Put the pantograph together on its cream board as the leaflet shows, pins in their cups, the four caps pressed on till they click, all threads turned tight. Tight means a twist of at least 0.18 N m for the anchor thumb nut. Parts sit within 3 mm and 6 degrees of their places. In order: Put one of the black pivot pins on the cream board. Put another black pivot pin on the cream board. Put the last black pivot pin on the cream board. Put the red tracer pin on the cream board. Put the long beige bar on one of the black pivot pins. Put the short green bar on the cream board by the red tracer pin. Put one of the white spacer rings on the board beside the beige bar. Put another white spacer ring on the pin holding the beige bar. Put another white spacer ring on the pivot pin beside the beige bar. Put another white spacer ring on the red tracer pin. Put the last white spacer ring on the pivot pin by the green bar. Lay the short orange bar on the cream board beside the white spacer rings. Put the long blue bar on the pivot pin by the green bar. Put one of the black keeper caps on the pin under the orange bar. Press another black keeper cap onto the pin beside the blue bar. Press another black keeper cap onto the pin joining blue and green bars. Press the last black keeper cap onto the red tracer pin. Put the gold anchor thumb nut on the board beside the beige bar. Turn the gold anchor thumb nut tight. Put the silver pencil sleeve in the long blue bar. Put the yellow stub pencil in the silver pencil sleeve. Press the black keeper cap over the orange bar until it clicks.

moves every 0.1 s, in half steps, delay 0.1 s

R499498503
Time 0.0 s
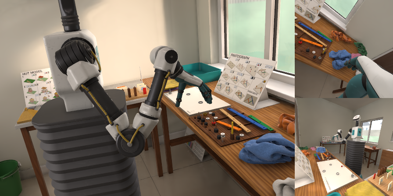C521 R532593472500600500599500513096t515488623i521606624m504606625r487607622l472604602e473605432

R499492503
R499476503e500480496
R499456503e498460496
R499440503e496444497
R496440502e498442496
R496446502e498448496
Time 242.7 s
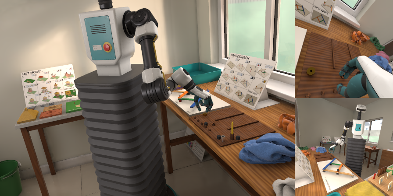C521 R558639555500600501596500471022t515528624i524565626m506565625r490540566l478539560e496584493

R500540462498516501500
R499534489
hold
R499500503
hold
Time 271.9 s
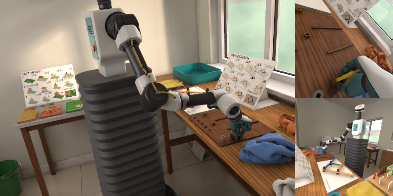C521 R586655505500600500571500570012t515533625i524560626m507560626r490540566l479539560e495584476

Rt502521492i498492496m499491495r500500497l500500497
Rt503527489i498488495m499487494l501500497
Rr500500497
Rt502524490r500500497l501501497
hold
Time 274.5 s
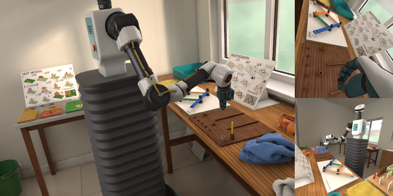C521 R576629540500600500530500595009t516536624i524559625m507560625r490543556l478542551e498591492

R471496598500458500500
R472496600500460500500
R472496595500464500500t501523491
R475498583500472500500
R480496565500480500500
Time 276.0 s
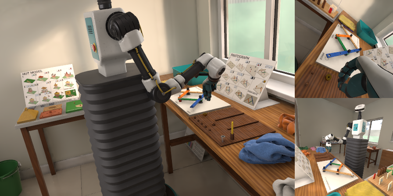C521 R567629575500600501487499599009t515536624i524559625m507560625r490543556l478542551e501596527

B500500558
B500500567
B500500574
B500500579
B500500580
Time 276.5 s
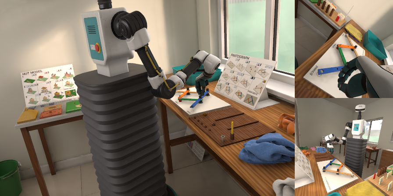C521 R562629598500600501467499594009t515536624i524559625m507560625r490543556l478542551e507596537

B500500581
B500500578
B500500573
B500500566
B500500558
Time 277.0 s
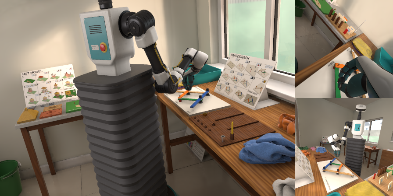C521 R547629627500600500442500582009t515536624i524559625m507560625r490543556l478542551e511596553

B500500548
B500500537
B500500524
B500500511
hold
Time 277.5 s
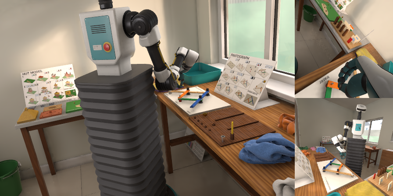C521 R535629642500600500430500571009t515536624i524559625m507560625r490543556l478542551e511596563

hold
R498510496503500501500 B500500500
R499524494505500502500
R501534493506500504500
R501530493506500504500t502523491i497488496m499486493
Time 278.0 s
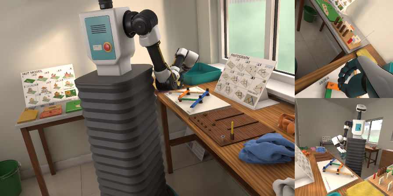C521 R535632642499600503429497571009t515536624i524559625m507560625r490543556l478542551e512596560

R500518496
hold
R498498501
hold
hold
R498510501499500498500
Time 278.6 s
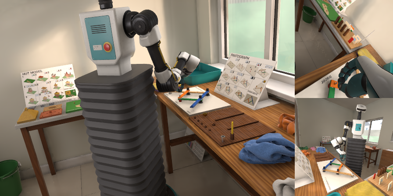C521 R535636641497600505430495571009t515535624i524559625m506559625r490543556l478542551e513597559

R498520501
R496526502497500499500
R498520501
R498514501
R500512500
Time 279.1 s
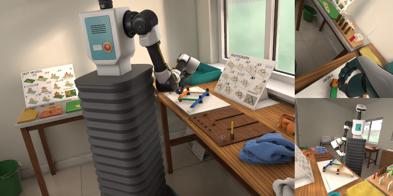C521 R535640641498600503430496571009t515535624i524559625m506559625r490543556l478542551e512597560

R498510501
R498508501
hold
hold
hold
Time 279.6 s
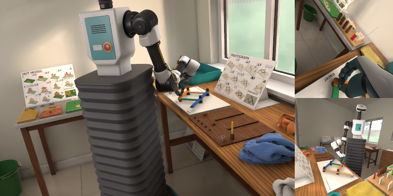C521 R535643641498600503430496571009t515535624i524559625m506559625r490543556l478542551e511597560

R497502499
R497506499
R497510499
R500510500
R500512500
R499514498
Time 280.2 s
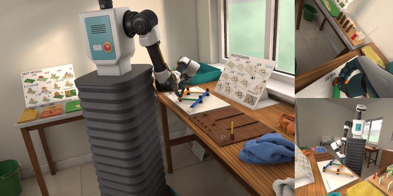C521 R535645641498600503430496571009t515535624i524558625m506559625r490543556l478542551e511597560

R497516499
R497518499
hold
R499516498
Rm499488495
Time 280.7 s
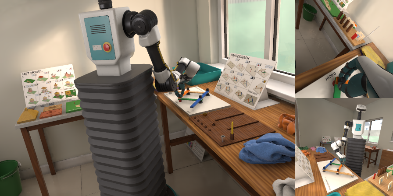C521 R535646642498600504430496571008t515535624i524558625m506559624r490543556l478542551e511597560

hold
hold
R499504498t501512496i499494498m500494498
R499496498t500499500i500500501m501500500
R500494500t500498500i500502500m501502500
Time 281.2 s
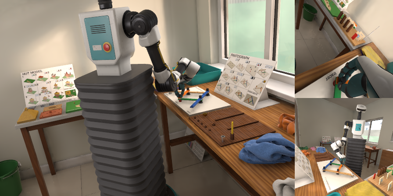C521 R535646641498600504429496571009t515535624i524558625m505559625r490543556l478542551e511597560

Rt500496500i500504500m500504500
Rt500494500i500506499m500506500r500499502l500499501
R497496499t500494500i500507500m500507500r500496504l501497503
R497492499t500497500i500504500m500503500r500499505l501498505
R497488499t500495500i500506501m500505501r500499503
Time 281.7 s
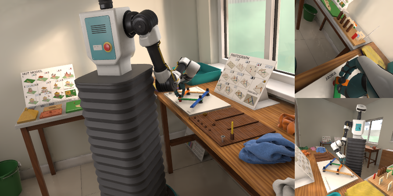C521 R535646641498600503430496571022t515528624i524564625m506565625r490542558l478540552e511597560

R500472496500498500500t500495500m500504500r500501505l500500502
R504460485500496500500m500504500l500501503
R516462459499490498500
R529478431499482498500r500500502l500500503
R542490407499474498500
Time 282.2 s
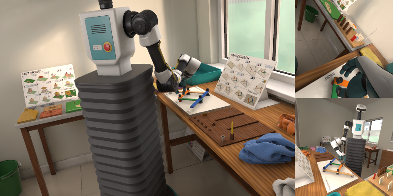C521 R537640638498600503428496569033t515523624i524570626m506571625r490542564l478540557e514597557

R546494396498468501500r500499501
R548496391497466499500r500499501
R548498391497464499500
R548498391497464499500
R546498392497462499500
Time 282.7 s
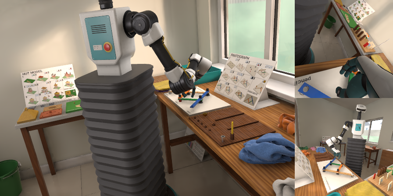C521 R548639614499600502413498549033t515522624i524570626m506571625r490540566l478539559e530592537

R548498391497464499500
R547498394497466499500
R547502398497470499500
R542510407499474498500
R528530433500482500500
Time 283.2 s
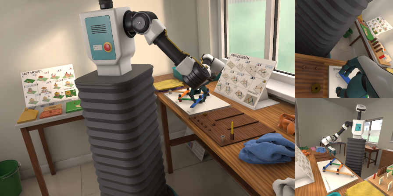C521 R560639586500600500402500520033t515522624i524570626m506571625r490540566l478539559e546576517

R514544465
R502536490498498501500
hold
hold
hold
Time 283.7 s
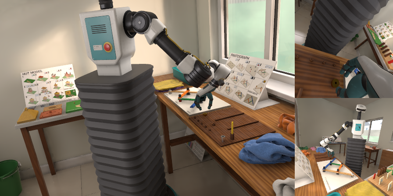C521 R563646579500600500401500514033t515522624i524570626m506571625r490540566l478539559e545577517

R500518500
R501538497
R499548498
R497540499t500505500i500493499m500496500
R498524501
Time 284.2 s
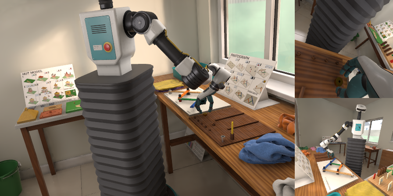C521 R564652579500600500401500514033t515522624i524570626m506571625r490540566l478539559e542581520

R498512501t500505500i500494500m500496500
Rt500504500i500496500m500496500
Rt500504500i499501500m500496500
Rt500499500m500496500
Rm500495500
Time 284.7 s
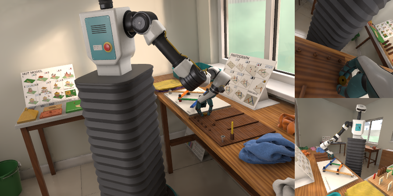C521 R564656579500600500401500514022t515528625i524564625m506564625r490540566l478539559e540583522

Rt500505499i500497500m500499500
Rt500511497i500494499m500497498r500500498l501500498
Rt500510498i500495499m500499498r500500497
R498488501m500497498l501501497
R498472501t501509498i499495498m500496498r500500497
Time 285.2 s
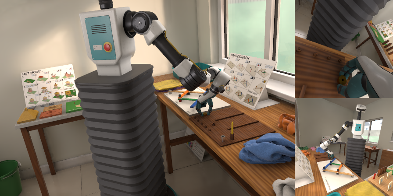C521 R564656579500600500401500514019t515529624i524564625m506563625r490540564l479539558e540583522

R500450500499506498500t502511497i499494498m500495498r500500497l501500498
R500430500499516498500l500500498
R504424509500528500500t502512497r500500497l500500498
R514428524501536502500t502512497i499493499m500495499l500500498
R527446543501540502500t502514496i498492498m500494498r500501497l500501498
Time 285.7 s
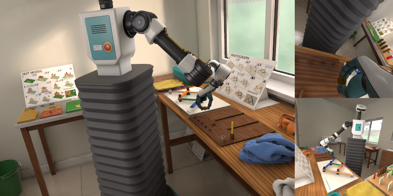C521 R564644579501600500403501523019t515530624i524563625m506563624r490540560l479540554e547574514

R536470554501540502500t502515495i498491497m500493497l500501498
R540488561500540500500t502516495r500501498l500501498
R542496564500540500500i499491497
R542496564502540499500m500493498r499501499l500501499
R543496564502540499500
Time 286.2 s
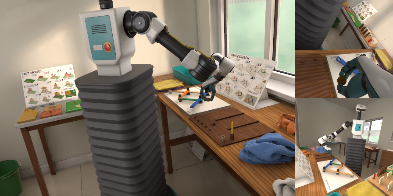C521 R572638591500600500415500553018t515530624i524563625m506563624r490541557l478541551e551572518

R543496564501540497500
R544498565500538500500r500501499
R543496564500534500500
R538496557500528500500
R524496542501520497500
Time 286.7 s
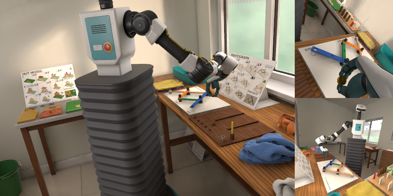C521 R583638606499600500436500577018t515530624i524563625m507563625r490543556l478542551e550577531

hold
hold
R499496498
R499496498
hold
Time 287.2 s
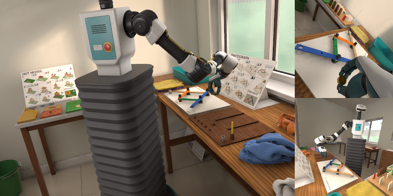C521 R587638612500600500443500582018t515530624i524563625m507563625r490543556l478542551e549579536

Rt503516495i498491497m499493497 B500500501
B500500506
B500500517
B500500530
B500500543
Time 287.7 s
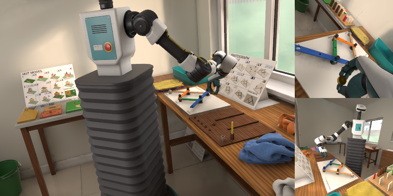C521 R585638618500600501439500580018t516530624i524563625m506562625r490543556l478542551e550578541

B500500554
B500500564
B500500570
B500500576
B500500579
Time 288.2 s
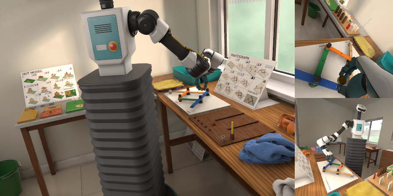C521 R570638643500600500425500566018t516530624i524563625m506562625r490543556l478542551e552579558

B500500581
B500500580
B500500576
B500500570
B500500563
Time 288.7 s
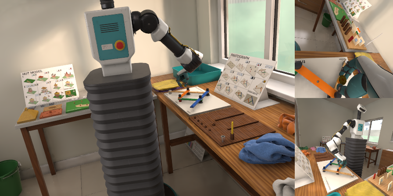C521 R542638673500600500409500542018t516530624i524563625m506562625r490543556l478542551e548579587

B500500553
Rt501516495i498490497m500495498 B500500543
B500500530
B500500517
hold
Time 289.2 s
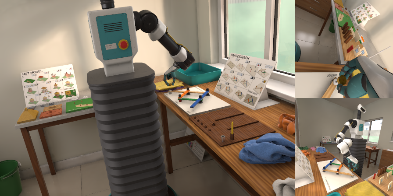C521 R522638687500600500404500527018t515530624i523563625m506563625r490543556l478542551e541579604

hold
hold
hold
hold
R497510504496500502500
R496522506492500506500
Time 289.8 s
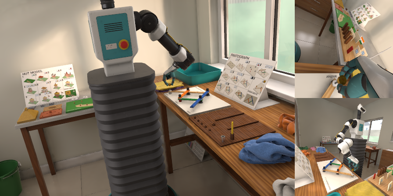C521 R522638687500600500404500527018t515530624i523563625m506563625r490543556l478542551e541579605

R496528506
R497522504496500502500
R497516499
R498510496
R499506498
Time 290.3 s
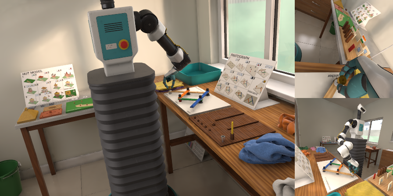C521 R522644688497600496404498527018t515530624i523563625m506563625r490543556l478542551e536580609

R499504498
hold
hold
hold
R497500499
R499504498
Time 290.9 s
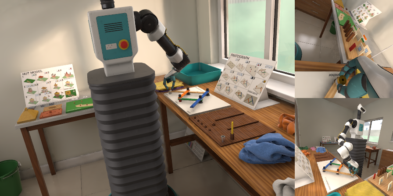C521 R522645688497600496404499527018t515530624i523563625m506563625r490543556l478542551e536580609

R498504496505500497500
R498502496508500494500
hold
R498498496503506496500
R499500498500538500500
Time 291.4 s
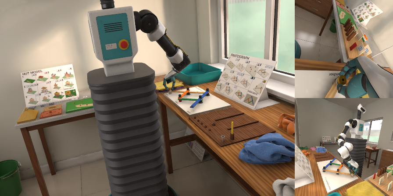C521 R522646687500600500404500527018t515530624i523564625m506563625r490543556l478542551e536581607

R499500498500572500500
R499498498500594500500
R499498498500598500500
R499500498500596500500
R497500499502596499500
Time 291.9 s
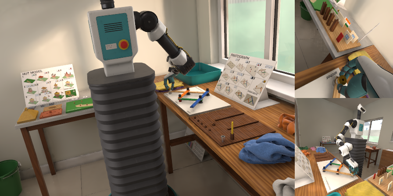C521 R522646687500600499430501572018t515530624i523564625m506563625r490543556l478542551e540584594

R497500499502594499500
R497498499502598499500
R500498500499604498500
R498500501499610498500
R498500501499616498500
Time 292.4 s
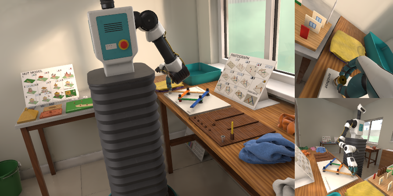C521 R522646687499600500511501599018t515530624i523563625m506563625r490543556l478542551e524595583

R500498500501618497500
R500498500499620498500
R500498500499618498500
R500498500499618498500
R500498500499620498500
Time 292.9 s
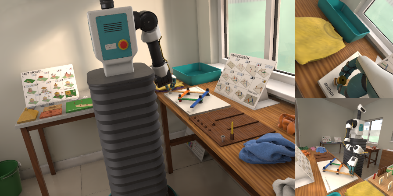C521 R522646687499600501587501549018t515530624i523563625m506562624r490543556l478542551e503597596

R500498500497620499500
R500498500497598499500t501508498i500495498m500498499
R499498498497562499500t501500500i500501500m500499500
R499498498497530499500t501498500i500503500m500502500
Rt502496500i500505500m500504500
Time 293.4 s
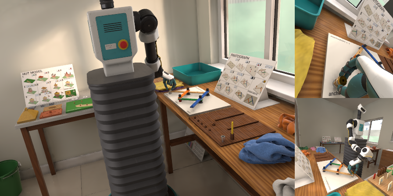C521 R522646687500600501597500476020t513528624i523563625m506563625r490543556l478542551e495590613

Ri500504500m500504500
Rm500503500
Ri500502500m500502500r500498502l500499501
R499496498500492500500m500502500r500498506l501498505
R499496498500458500500i500502500r500500505l500498504
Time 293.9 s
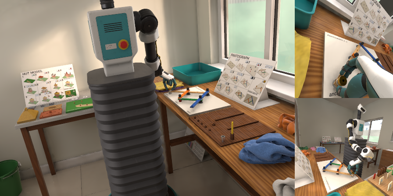C521 R522646687500600500596500473028t515525624i523568625m506568625r490541557l478541551e495590614

R498498496500418500500i500501501m500501501r500499503l501498506
R500498496500390500500r500500502
R500496496502382499500r500500502l501500504
R501494497503380501500r500500502l500500502
R499496498503382501500r500500502
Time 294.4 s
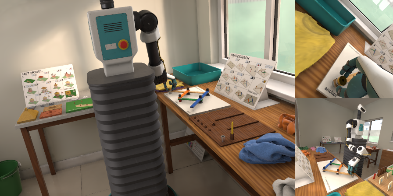C521 R522647687500600499590500543030t515524624i523569626m506569626r490541563l479539559e501596598

R500496500500382500500r500500502
R500496500500382500500r500500502
R500496500501384502500
R498496501501386502500
R498496501503394501500
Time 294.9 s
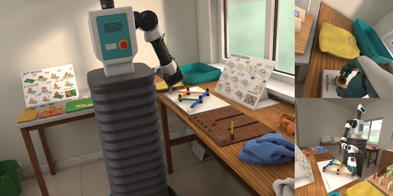C521 R522647687501600499516501599030t515524624i523569626m506569626r490541566l478539559e522595584

R498494501501400502500
R498494501501406502500
R499494503499406503500
R499496503499406503500
R499496503499402503500
